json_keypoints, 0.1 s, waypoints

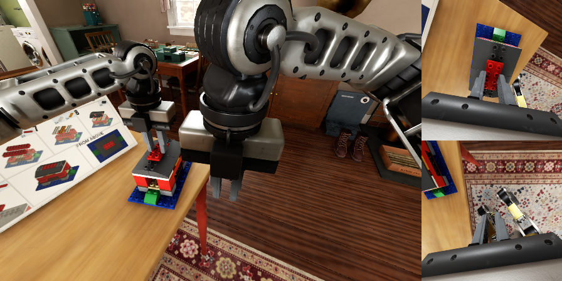R 275 -91 182, 0 1 -100, -46 -89 0, 15. L 491 13 119, 0 0 -100, -45 -89 0, 25. Base. Camera 123 -24 407, 76 -22 -62, -28 -96 0
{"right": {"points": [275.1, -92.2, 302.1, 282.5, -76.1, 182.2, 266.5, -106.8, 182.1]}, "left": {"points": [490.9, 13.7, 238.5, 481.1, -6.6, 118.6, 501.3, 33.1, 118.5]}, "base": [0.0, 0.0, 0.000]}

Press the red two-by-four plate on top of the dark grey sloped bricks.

{"right": {"points": [274.6, -91.5, 302.2, 282.5, -76.0, 182.2, 266.1, -106.4, 182.1]}, "left": {"points": [492.0, 11.1, 237.5, 484.2, -5.0, 117.5, 500.2, 26.5, 117.5]}, "base": [-0.4, 0.0, 0.000]}
